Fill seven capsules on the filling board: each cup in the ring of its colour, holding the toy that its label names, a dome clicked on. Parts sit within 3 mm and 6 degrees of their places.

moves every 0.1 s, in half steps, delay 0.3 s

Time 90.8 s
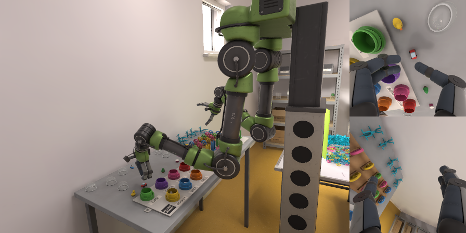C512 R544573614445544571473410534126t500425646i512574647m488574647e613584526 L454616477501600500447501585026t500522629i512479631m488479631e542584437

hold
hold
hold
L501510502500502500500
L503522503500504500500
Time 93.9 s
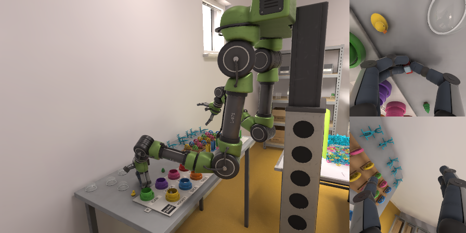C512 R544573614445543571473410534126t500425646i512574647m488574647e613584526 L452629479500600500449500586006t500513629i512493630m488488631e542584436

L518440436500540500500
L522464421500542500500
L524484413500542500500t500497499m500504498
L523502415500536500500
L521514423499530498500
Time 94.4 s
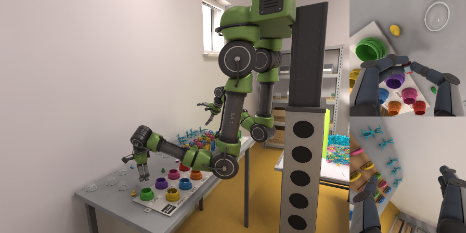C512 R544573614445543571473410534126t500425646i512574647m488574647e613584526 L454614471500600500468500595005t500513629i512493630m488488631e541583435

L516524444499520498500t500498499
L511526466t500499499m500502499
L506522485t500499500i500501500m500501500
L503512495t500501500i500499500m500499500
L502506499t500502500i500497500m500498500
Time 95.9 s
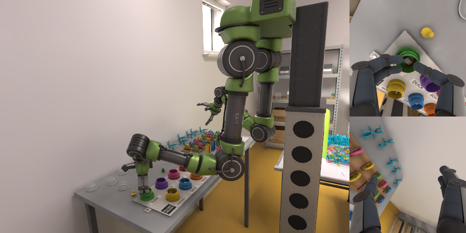C512 R544573614445543571473410534126t500425646i512574647m488574647e613584526 L459619454500600500491500600020t500519629i512482630m488482631e544584434

L481476512500510502500
L467480518500520500500i500496500m500496500
L457488524500532500500
L455494524500538500500
L454500526502540500500
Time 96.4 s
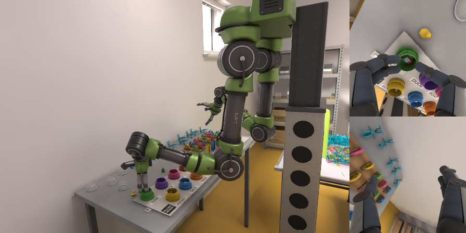C512 R544573614445543571473410534126t500425646i512574647m488574647e613584526 L458616454500600500492500600028t500523629i512478631m488478630e542584434

L456504526502540500500
L464514520502528500500
L476520515500516500500
L488520507
L495512503
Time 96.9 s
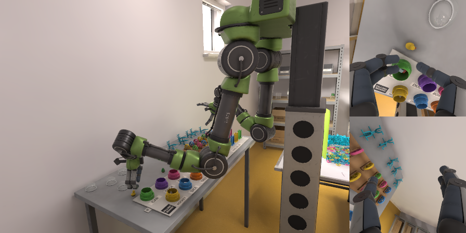C512 R544573614445543571473410534126t500425646i512574647m488574647e613584526 L447616460500600500521500598031t500525629i512476631m488477630e526580436

L500506500
hold
hold
hold
L502510500500504500500
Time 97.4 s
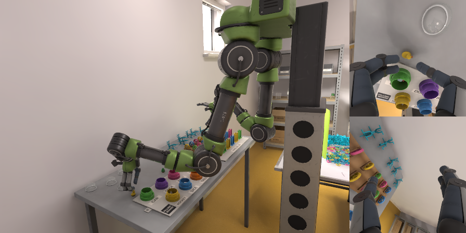C512 R544573614445543571473410534126t500425646i512574647m488574647e613584526 L445619462500600500525500597031t500525629i512476631m488477630e524580436

L502522500500506500500
L502538500500508500500
L502544500
L502540499
L502530499t500496500i500504500m500504500
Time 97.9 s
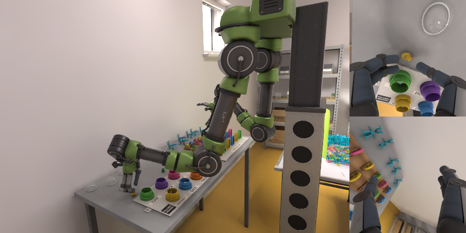C512 R544573614445543571473410534126t500425646i512574647m488574647e613584526 L445621462500600500527500596031t500525629i512476631m488477630e524580436

L502518499i500505500m500505500
L502510500t500495500i500505500
Lt500495500i500505500m500505500
Li500505500m500505500
Lt500496501i500505500m500505500
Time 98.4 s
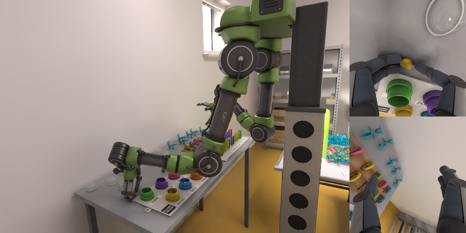C512 R544573614445543571473410534126t500425646i512574647m488574647e613584526 L445629462501600500529500596025t500522629i512480631m488480630e525580436

Lt500496501i500505500m500505500
Lt500501501i500499500m500505500
Lt500499500i500501499m500501500
Lt500497498i500503498m500501499
Lm500501498
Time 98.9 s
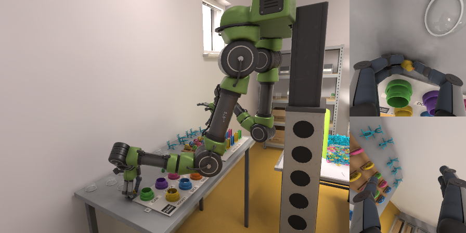C512 R544573614445543571473410534126t500425646i512574647m488574647e613584526 L445628462500600500529500596015t500517630i512485631m488486631e525580436

Lt500496498m500502498
Li500503499
hold
hold
L502482499
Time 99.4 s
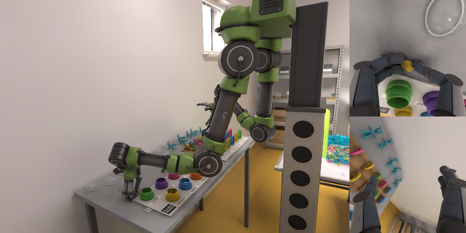C512 R544573614445544571473410534126t500425646i512574647m488574647e613584526 L445629462500600500529500596014t500517629i512485631m488486630e525580436

L502460499
L504434501
L513420505500498500500
L543426517500488500500
L577444529500476500500
L605468541500464500500
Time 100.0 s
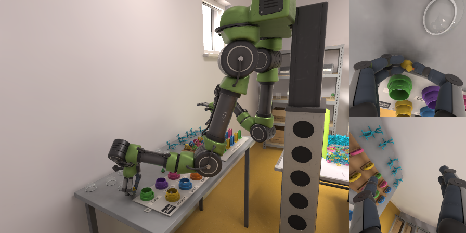C512 R544573614445543571473410534126t500425646i512574647m488574647e613584526 L445624462500600500529500596014t500517629i512485631m488486630e525580436

L616484547500458500500
L613500544500460500500
L599514539502466500500
L571526528502478500500
L543532517t500498499
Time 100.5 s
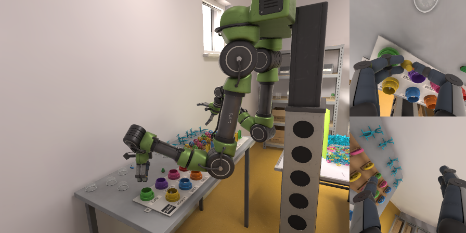C512 R544573614445543571473410534126t500425646i512574647m488574647e613584526 L463613469500600499508501600014t500517629i512485631m488486630e544584435

L521526507500496498500t500499500i500501500m500501500
L508516502t500501500i500499500m500499500
L502506499t500502500i500498500m500498500
L500502498t500504500i500496500m500496500
Lt500504500i500495500m500495500
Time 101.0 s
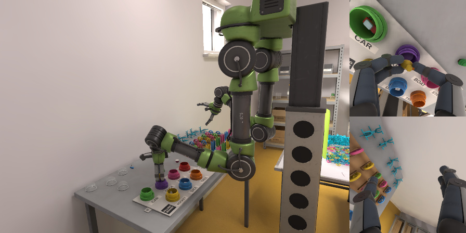C512 R544573614445543571473410534126t500425646i512574647m488574647e613584526 L475617474500600500495500600015t500517629i512485631m488486630e555584432

Lt500504500i500495500m500494500
hold
hold
L502500500
hold
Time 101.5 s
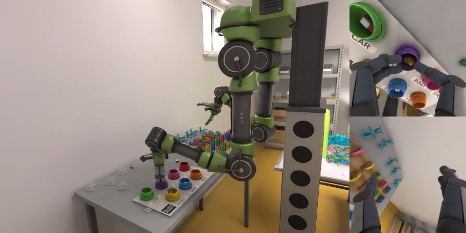C512 R544573614445543571473410534126t500425646i512574647m488574647e613584526 L475618474501600500495500600024t500521629i512480631m488481630e555584432

hold
L500488500t500503500i500498499m500497500
L495476505
L479470526500496502500m500498500
L461472550500490502500i500499500
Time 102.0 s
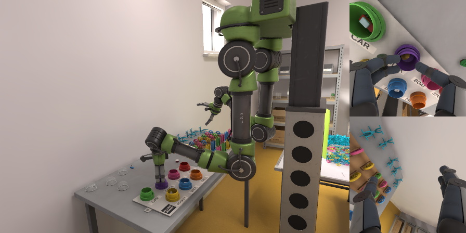C512 R544573614445543571473410534126t500425646i512574647m488574647e613584526 L475619474501600500495500600028t500523629i512478631m488478630e555584432

L442482574500484500500
L428488589500480500500
L422494598502474500500
L419496601502470500500
L421496604502468500500
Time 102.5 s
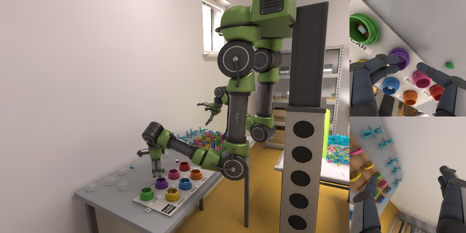C512 R544573614445543571473410534126t500425646i512574647m488574647e613584526 L469614481500600500491500600033t500526629i512476630m488476630e548584435

L421498604501468502500
L421498604501468502500
L421498602501468502500
L420498600501470502500
L420500598500472502500
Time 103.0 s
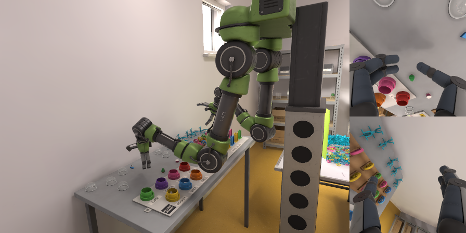C512 R544573614445543571473410534126t500425646i512574647m488574647e613584526 L452613503501600500470501595033t500526629i512476630m488476630e529581446

L428506589500478502500
L439512578501482502500
L458522553
L474528531501494502500
L488524514
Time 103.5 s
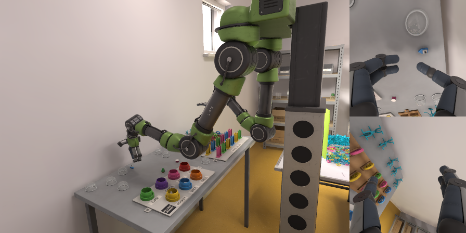C512 R544573614445544571473410534126t500425646i512574647m488574647e614584526 L435614525501600499450501587033t500526629i512476630m488476630e513571461

L497516503
hold
hold
hold
hold
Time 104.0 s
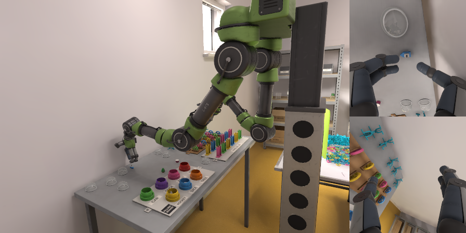C512 R544573614445543571473410534126t500425646i512574647m488574647e614584525 L428619532500600500446500584033t500526629i512476630m488476630e508566466

L502510499
L503522497
L505538497
L505544497
L502542499
L502532499t500496500i500504500m500504500
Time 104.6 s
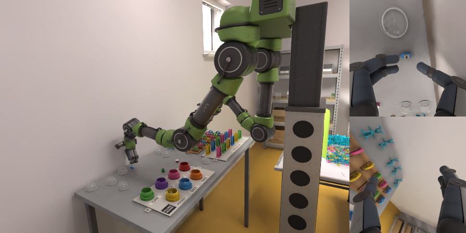C512 R544573614445543571473410534126t500425646i512574647m488574647e614584525 L429620532500600500446500584033t500526629i512476630m488476630e508567466

L500518498i500505500m500505500
L500508498t500496500m500505500
Lt500496500i500505500m500505500
Lt500496500i500505500m500505500
Lt500496500m500505500
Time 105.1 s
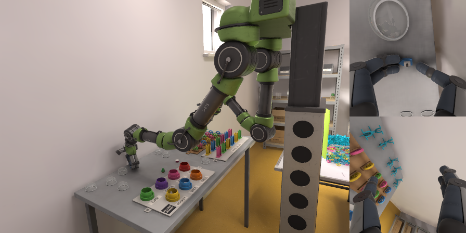C512 R544573614445544571473410534126t500425646i512574647m488574647e614584525 L429628532500600500446500584028t500523629i512479630m488478630e508567466

Lt500496501i500505500m500505500
Lt500496501i500505500m500505500
Lt500501501i500499500m500505500
L502502499t500499500i500501500m500501500
Lt500498498i500503498m500501499
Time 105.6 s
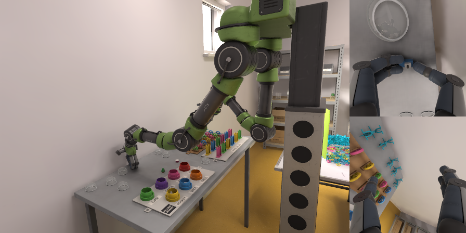C512 R544573614445543571473410534126t500425646i512574647m488574647e614584525 L429629532500600500446500584016t500518629i512484630m488485630e508567466

Lt500496498i500504498
hold
Lm500501499
hold
hold
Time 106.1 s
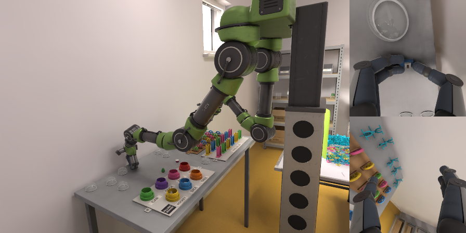C512 R544573614445543571473410534126t500425646i512574647m488574647e614584525 L429629532500600500446500584014t500517629i512485631m488487630e508567466

L502482499
L505462495
L517432488500506500500
L537416476500512500500
L566422459500518500500
L588442444500520498500
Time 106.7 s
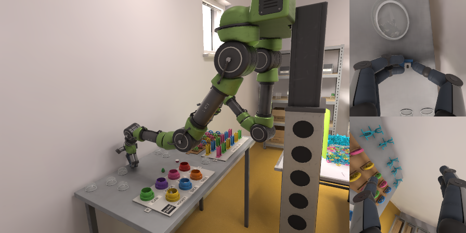C512 R544573614445544571473410534126t500425646i512574647m488574647e614584526 L429625532500600500446500584014t500517629i512485631m488487630e508567466

L608468432500524498500
L613486427499526498500
L617496426498528500500
L617500426498530500500
L617500426500530498500
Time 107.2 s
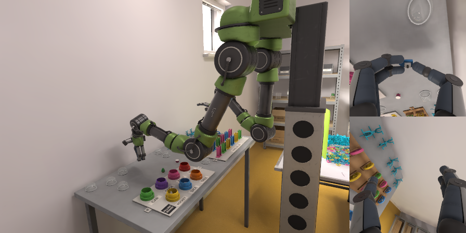C512 R544573614444543571473410534126t500425646i512574647m488574647e614584525 L445612522499600501458499591014t500517629i512485631m488487630e519575457

L617500426500528498500
L617502426500526498500
L615504428499524498500
L605510433499520498500
L588516444499516498500
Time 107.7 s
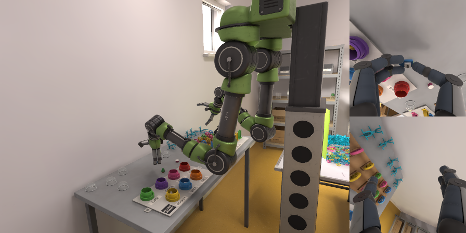C512 R544573614445543571473410534126t500425646i512574647m488574647e613584526 L472612505499600500480499598014t500517629i512485631m488487630e543583440

L562526460
L537530476500506500500t500498500m500501500
L517524488t500499500i500501500
L507516496t500501500i500499500m500499500
Lt500502500i500498500m500498500
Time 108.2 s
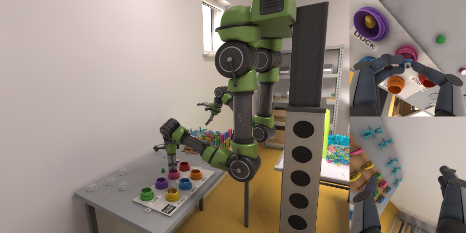C512 R544573614445543571473410534126t500425646i512574647m488574647e613584526 L489616494500600500490500600014t500517629i512485631m488487630e557584430

L500504498t500504500i500496500m500496500
Lt500505500i500495500m500495500
Li500495500m500493500
Lm500494500
hold
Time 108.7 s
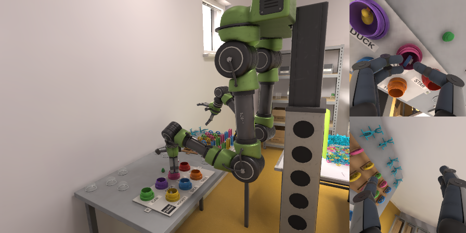C512 R544573614445543571473410534126t500425646i512574647m488574647e613584526 L490618494500600500491500600019t500520629i512482631m488485630e560584428

hold
hold
L500488500
L497476505
L485470521
L471474542
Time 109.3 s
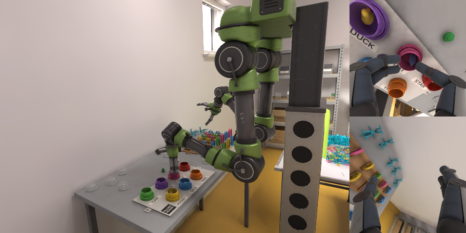C512 R544573614445543571473410534126t500425646i512574647m488574647e613584526 L490619494500600500491500600028t500523629i512478631m488478630e560584428

L453484565
L443492579
L441502578
L450510568
L466520547
